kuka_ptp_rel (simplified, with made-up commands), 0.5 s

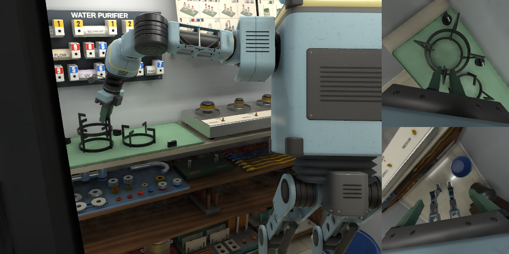R joints 111 30 -73 133 -79 103 -76, 310 -97 1053, 0 0 -100, 0 -100 0, 110. L joints 88 121 -95 94 -95 49 -132, 172 781 911, 13 32 -94, 93 -37 0, 20. Torso joints 447. Base. Camera -1009 421 1287, 95 2 -33, 2 -100 1

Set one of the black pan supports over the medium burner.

L: PTP_REL {A1 -0.02, A2 -0.04, A3 0.04, A4 -0.09, A5 0.03, A6 0.04, A7 -0.06}
L: GRIP(0.0)
